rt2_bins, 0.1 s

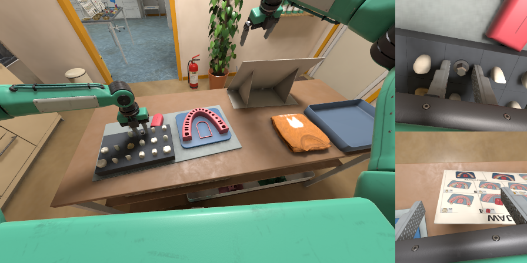R 821 -307 341, 42 -4 -91, 23 -96 15, 110. L 533 234 64, 0 -1 -100, 18 -98 1, 32. Base. Camera 131 -4 549, 62 -4 -78, -6 -100 0

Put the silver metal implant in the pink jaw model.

0 128 128 128 128 128 128 0 128 128 128 128 128 128 252 128 128 128
